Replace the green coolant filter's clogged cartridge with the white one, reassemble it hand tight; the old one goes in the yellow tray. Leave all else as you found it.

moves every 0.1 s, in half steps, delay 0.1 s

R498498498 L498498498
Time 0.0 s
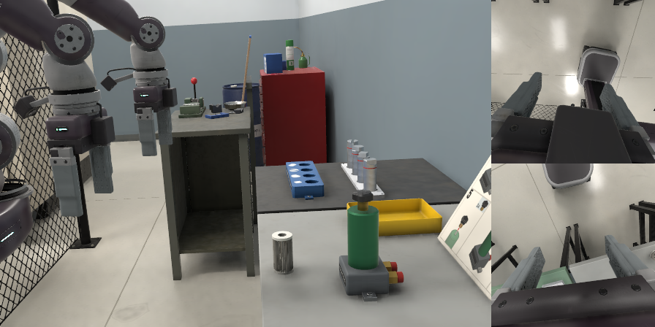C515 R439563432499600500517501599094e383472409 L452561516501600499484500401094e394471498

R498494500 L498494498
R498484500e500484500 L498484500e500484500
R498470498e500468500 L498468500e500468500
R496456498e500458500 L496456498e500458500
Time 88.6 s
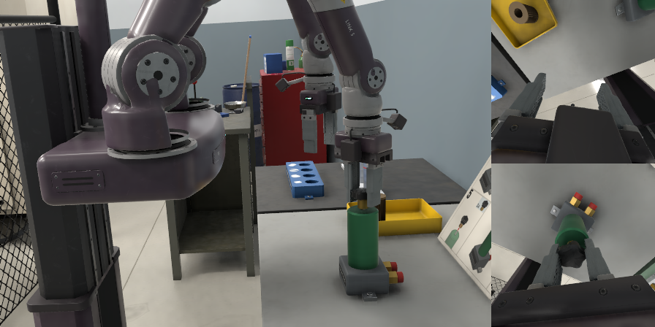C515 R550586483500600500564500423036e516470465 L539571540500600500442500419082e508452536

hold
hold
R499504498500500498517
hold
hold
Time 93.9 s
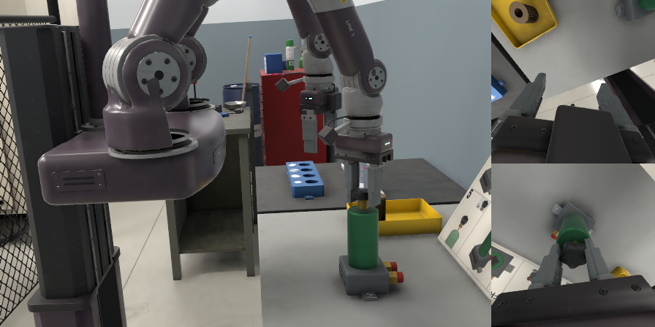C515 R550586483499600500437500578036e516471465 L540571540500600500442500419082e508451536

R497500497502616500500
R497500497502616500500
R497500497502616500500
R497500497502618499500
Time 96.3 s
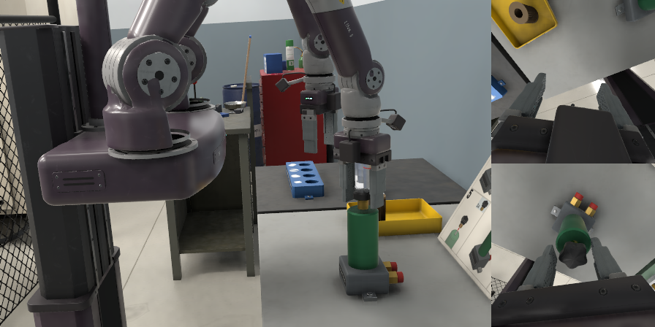C515 R550586483500600500570500428054e515471465 L540571540500600500442500419082e508451536

R497498497500394500500
R497498497500386500500
R497498497500382500500e506496501 Le498500500
R499498498500380500500
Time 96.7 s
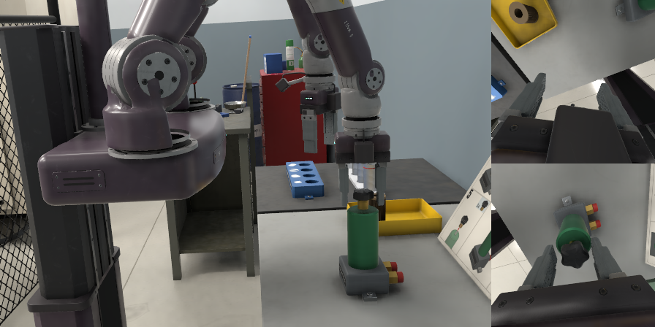C515 R550586483500600500600500500054e515471465 L540571540500600500442500419082e508451536

R499500498500380500500
R500500498500380498500
R499498498500380498500
R499498498500382500500
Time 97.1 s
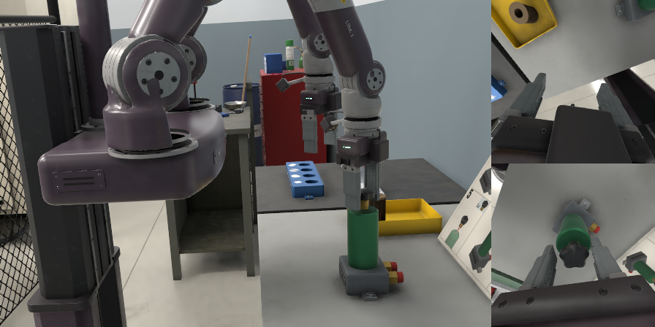C515 R550586483500600501562500578054e516470465 L540571540500600500442500419082e507452536

R498498500498382500500
R498498500498380500500
R499498498500380500500
R499500498500382500500
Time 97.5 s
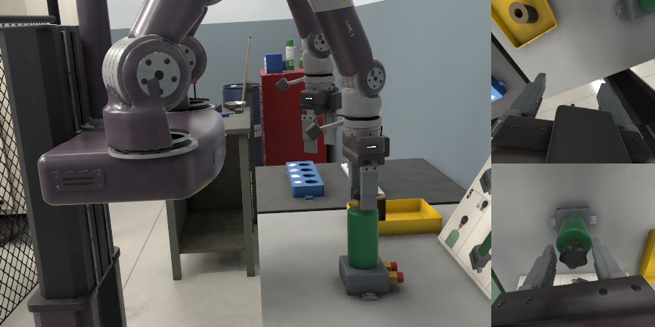C515 R550586483500600500477500597054e516470465 L540571540500600500442500419082e507452536

R498500500498382500500
R498498500498380500500
R500498500500380500500
R500498500500382500500
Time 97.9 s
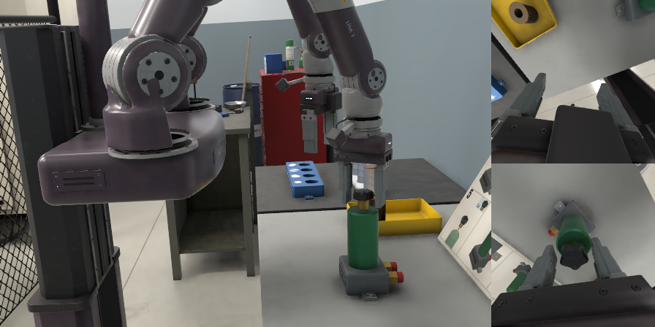C515 R550586483499600500410500544054e516471466 L540571540500600500442500419082e507452536

R498498500500380498500
R498498500500380498500
R498498500500382500500
R496498499498394500500
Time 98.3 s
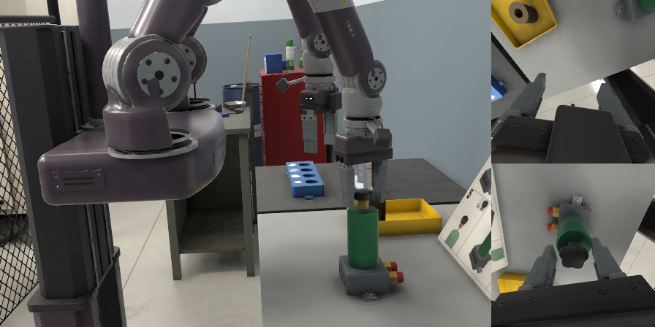C515 R550586483500600500410500457054e516471465 L540571540500600500442500419082e507452536

R498498500500420498500
R498498500500450498472
R499498498500478500500
hold
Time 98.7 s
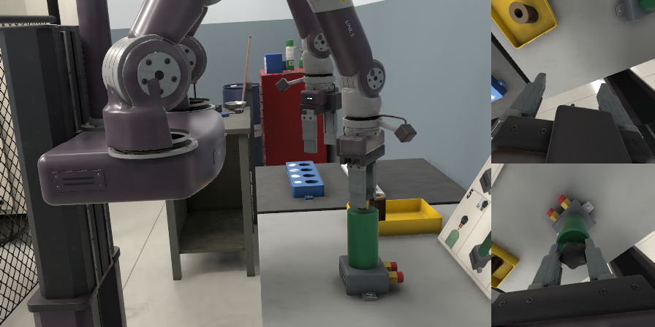C515 R550586483500600500443500418037e516471466 L540571540500600500442500419082e507452536

hold
R497500497500520500500
R499500498500554500500
R499500498500586500500
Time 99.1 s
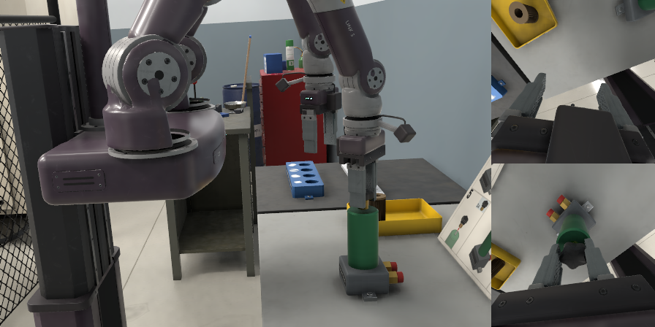C515 R550586483500600500435500424037e516471466 L540571540500600500442500419082e507452536

R499500498500606500500
R497500497502616500500
R497500497502620500500
R497500497502620500500
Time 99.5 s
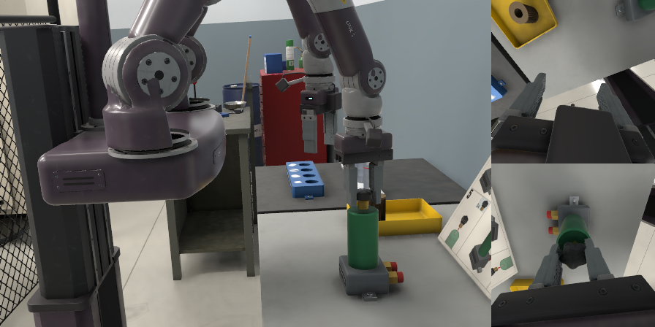C515 R550586483500600499400500493036e516471466 L540571540500600500442500419082e507452536

R497500497502620500500
R497500497502620500500
R497500497502620500500
R497500497502620500500
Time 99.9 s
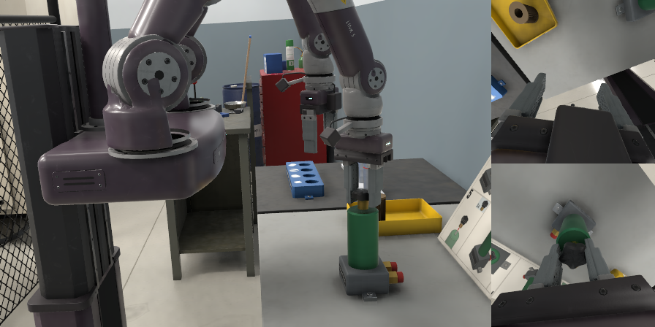C515 R550586483500600499432500574036e516471465 L540571540500600500442500419082e507452536

R497500497502620499500
R497500497502620499500
R497500497502618499500
R497500497502620499500
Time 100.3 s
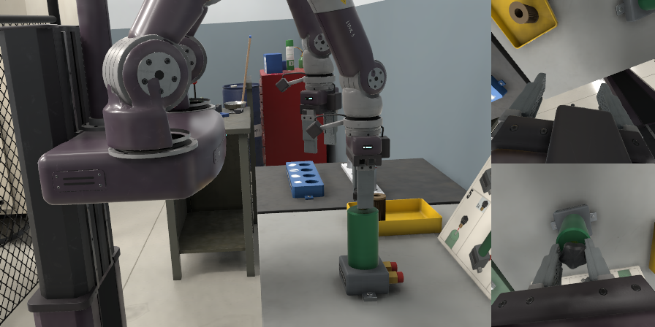C515 R550586483499600499515501599036e516471465 L540571540500600500442500419082e507452536

R497500497502620499500
R496500499502620499500
R496500499502620499500
R496500499502620499500
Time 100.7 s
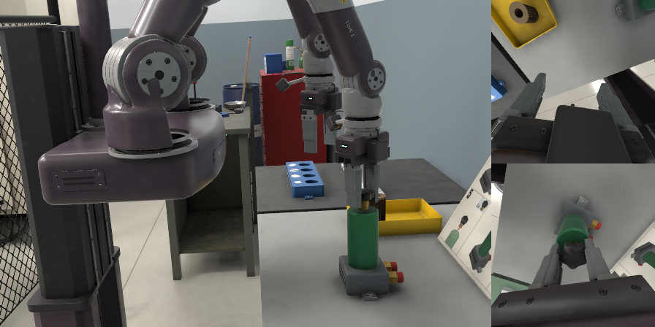C515 R550586483499600500587501550036e516471465 L540571540500600500442500419082e507452536

R496500499502620499500
R496500499500620498500
R496500499500620498500
R497500497500604498500
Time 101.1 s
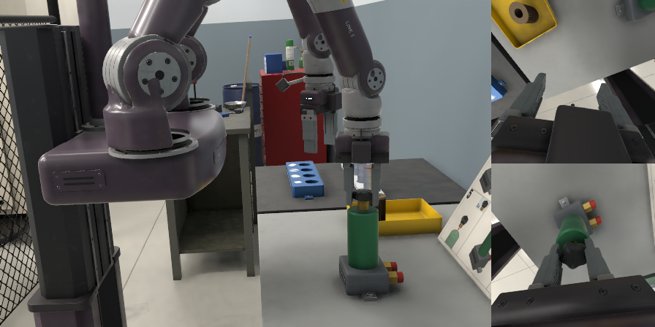C515 R550586483499600500593500463036e516471465 L540571540500600500442500419082e507452536

R497500497500580498500
R497500497500550498500
hold
R497500497500504498500
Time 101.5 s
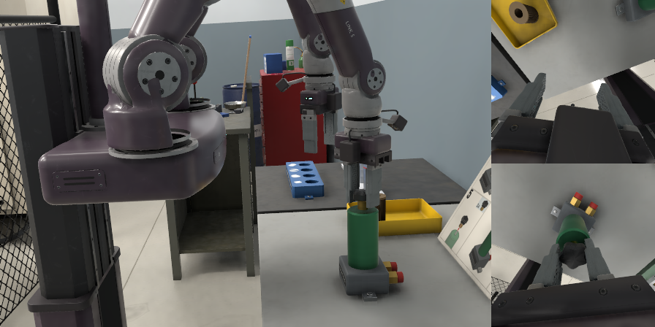C515 R550586483500600500563500422036e516471465 L540571540500600500442500419082e507452536

hold
hold
R497500497500500498517
hold
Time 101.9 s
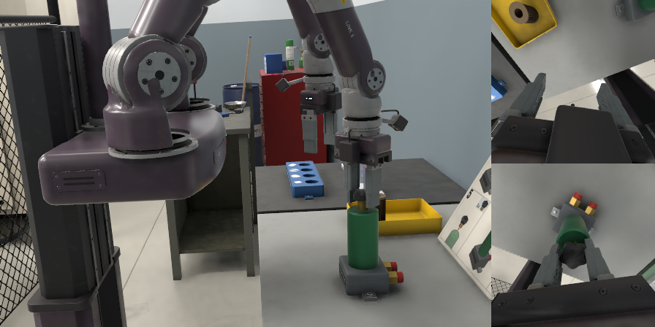C515 R550586483500600500562500421037e516471466 L540571540500600500442500419082e507452536

hold
hold
R500498500500480500500
R498498500500444500500
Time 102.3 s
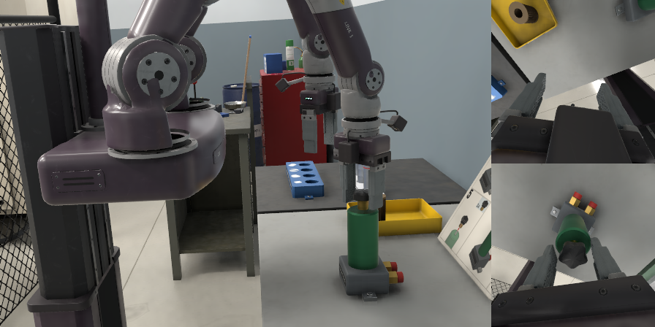C515 R550587483500600500563500423053e516471465 L540571540500600500442500419082e507452536

R497498497500412500500
R497498497500392500500
R499498498500386498500
R499498498500380498500
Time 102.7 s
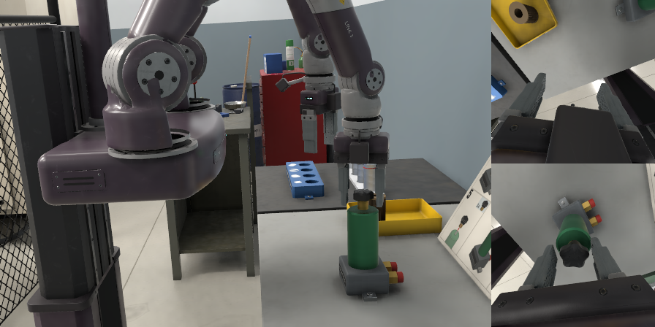C515 R550587483500600500598500479053e516471465 L540571540500600500442500419082e507452536

R499498498500380500500
R499498498500380500500
R499498498500380500500
R499498498498380500500
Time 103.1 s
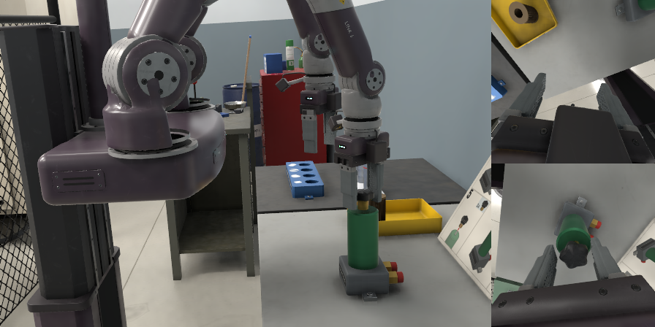C515 R550587483500600501577500563053e516471465 L540571540500600500442500419082e507452536

R499498498498380500500
R498500500500382500500
R498500500500382500500
R499498498500380500500
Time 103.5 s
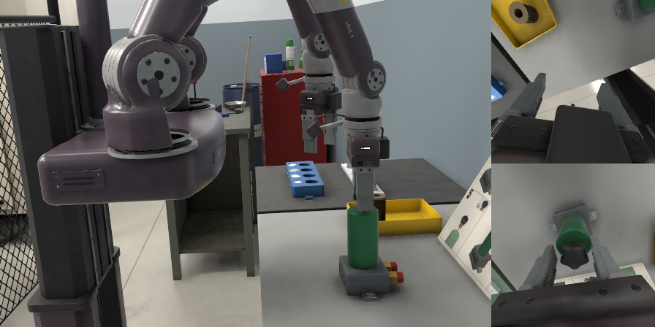C515 R550587483499600500499500600053e516471465 L540571540500600500442500419082e507452536

R499498498500382500500
R500498500500380498500
R500498500499380498500
R498498500498380500500
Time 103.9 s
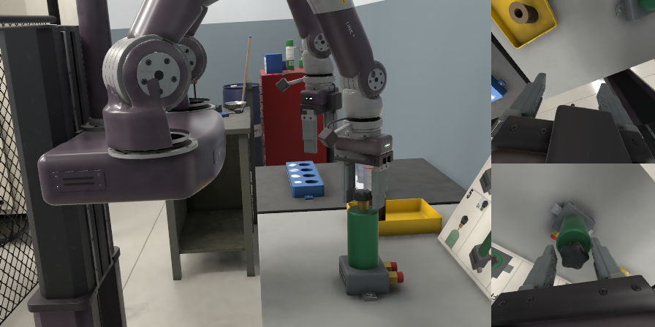C515 R550587483500600500421500561053e516471465 L540571540500600500442500419082e507452536

R498498500500382500500
R498498500500382500500
R498498500500380498500
R498498500500380498500
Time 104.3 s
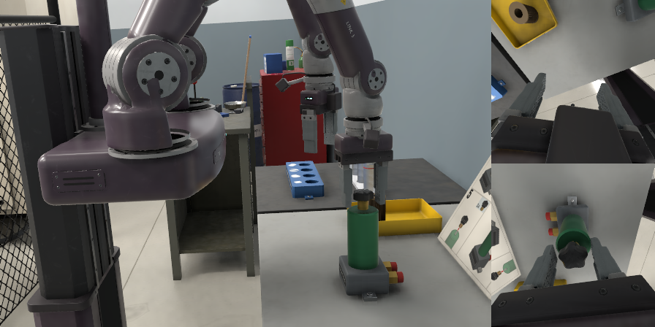C515 R550587483499600500403499477053e516471465 L540571540500600500442500419082e507452536

R498498500498392500500
R498498500498418500500
R498500500500448498472
hold
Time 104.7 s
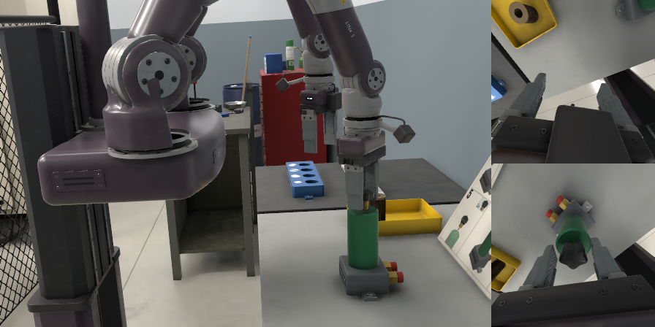C515 R550586483500600499442499419051e516471466 L540571540500600500442500419082e507452536

R497498497500496500500
hold
R497498497500520500500
R499498498500554500500e508496502 Le498500500
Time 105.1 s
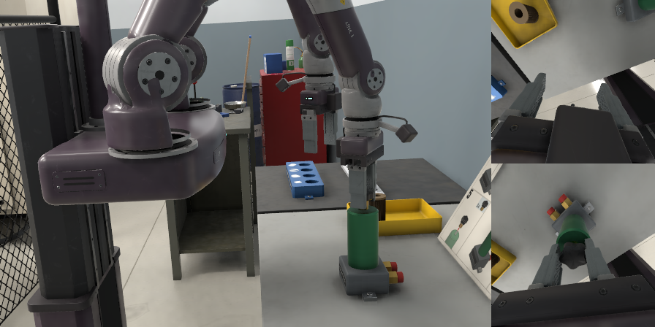C515 R550587483500600499445500417037e516471466 L540571540500600500442500419082e507452536

R499498498502586500500
R499498498502606500500
R497498495502618500500
R497498495502620500500
